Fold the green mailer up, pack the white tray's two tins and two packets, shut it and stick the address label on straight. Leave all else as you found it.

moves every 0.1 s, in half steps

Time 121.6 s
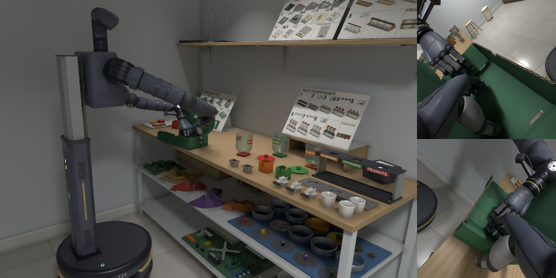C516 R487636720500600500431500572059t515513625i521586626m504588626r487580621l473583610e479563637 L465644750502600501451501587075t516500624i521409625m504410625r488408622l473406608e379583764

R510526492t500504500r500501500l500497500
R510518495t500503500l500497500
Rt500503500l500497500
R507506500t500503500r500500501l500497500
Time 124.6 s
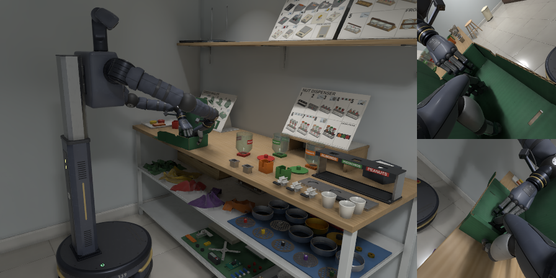C516 R489640717500600500431500572019t517549618i521583626m504583625r488583622l473585609e478564636 L465644750502600501451501587075t516499624i521409625m504410624r488408622l473406608e379583764

R505504499t502518490i499481497m500490498l500499500
Rt502519490i499482497r500495500
R504502500i500483497m501492498l500499500
Ri500483497m501492499r500496500
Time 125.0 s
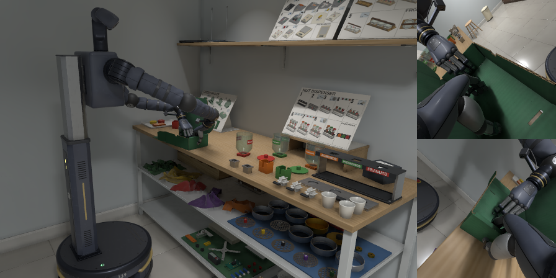C516 R490640716500600500431500572010t516553617i521577625m504578624r488579622l473584609e478564635 L465644750502600500451501587075t516500624i521409625m504410624r488408622l473406608e379583764

Rt503516491r500495499
Rt503516492m500495500r500495499
Ri500487497r500496500l499499500
Rt503517490m500495499
Rt503518489i500486497m500494498r500496500
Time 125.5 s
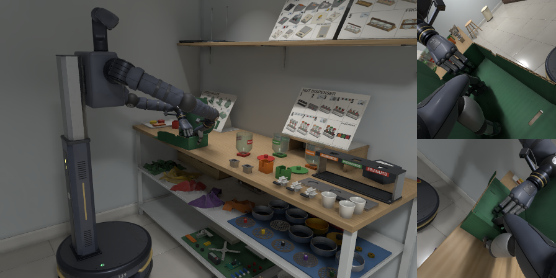C516 R490640716500600500431500572004t517555618i521573625m504574624r488574621l472582609e478564635 L465644750502600500451501587075t516500624i521409625m504410624r488408622l473406608e379583764

Rl500499500
Ri499486497r500496499
hold
Rt502516491i499487497m500495499l500499500 L492526502
Rt501510495i500491498m500497499r500497500 L492492502499492502500
Rt501506498i500494499m500498500r500498500 L492448502497480501500
R501502503t500503500i500496500m500499500 L500412500495474497500t499500500i500499500m500499500
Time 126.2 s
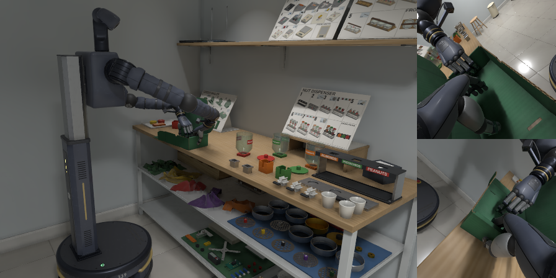C516 R490640717500600500431500572005t517554619i521574625m504575624r488574622l472581609e478564635 L464636751502600499442502582074t515498625i521409625m504409625r488408622l473406608e375583767

Rt500501500i500497500 L498408492495472497500t500501500
Rr500499500 L499434478495470497500
Rt500503499i500496499m500498500 L501462471493466496500
L503482464493466496500
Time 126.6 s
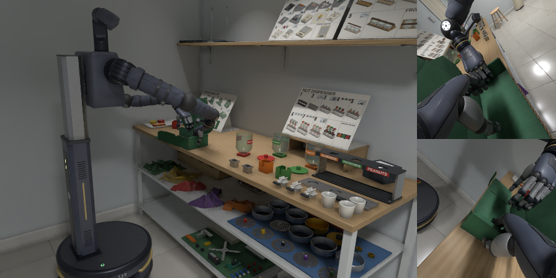C516 R490640717500600500431500572006t516553620i521574625m504574625r488574622l472581609e478564636 L464623746505600496424507565075t515498625i521408625m504408625r488408622l473406608e368584770

Rt500502500i500497500 L502494462493466496500
L501498459493466496500
L502500457495466497500
L502500457495466497500
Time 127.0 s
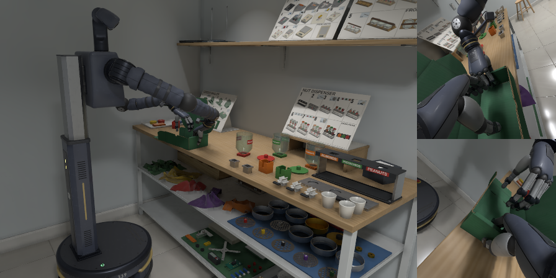C516 R490640717500600500431500572007t516553621i521574626m504574625r488574622l472581609e478564635 L465623737509599493410511543075t515498625i521408625m504408625r488408622l473406608e363590766

L501500456493466496500
L501500456494466494500
L502500457496464495500e491530460
L502500457495464497500
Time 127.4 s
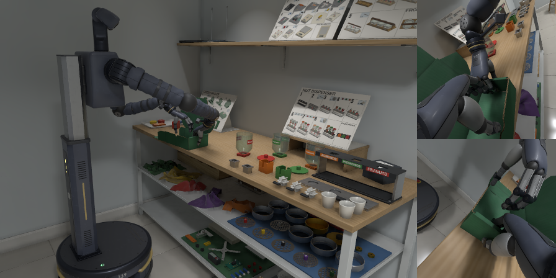C516 R490640717500600500431500572007t516553621i521574626m504574625r488574622l472581609e478564635 L465622727515599492403516517075t515498625i521408625m504408625r488408622l473406608e360597758

Rt501503499 L502502457495466497500
L502502457495466497500
L502500457495466497500e500524446
L502500457493466496500e502516454
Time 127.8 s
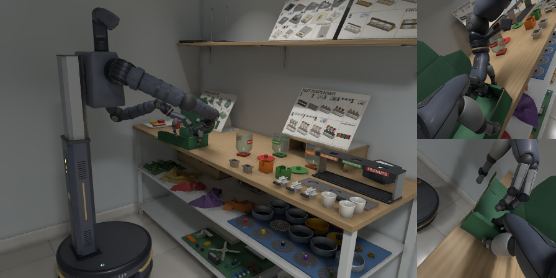C516 R490640717500600500431500572006t517553621i521574626m504574625r488574622l472581609e478564635 L466622718520598492402519490075t515498625i521408625m504408625r488408622l473406608e360603746

L502504457495466497500e501518447
L502520462496470495500e497520440
L501538468498474496500e488518442
Rt500504498 L500538481498484499500
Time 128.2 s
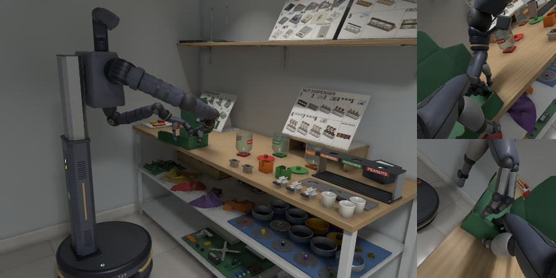C516 R490640717500600500431500572006t517553621i521574626m504574625r488574622l472581609e478564635 L467627710524597493407521468076t515498625i521408625m504408625r488408622l473406608e359607734

L500528493
L499532502
L500538504i500502501
Rt502506498i500498500r500498500 L500538504
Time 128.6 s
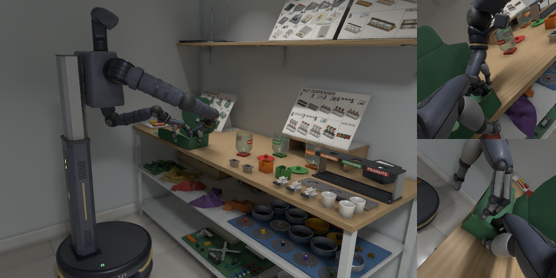C516 R490640716501600500431500572007t515551621i521573626m504574625r488573622l472581609e478564636 L467629709528596494409525468077t515498625i522404625m504408625r488408622l473406608e357608732

Li499505501
Li498507501
Rr500498500 Li497508501
Rt503507497 Li497509502
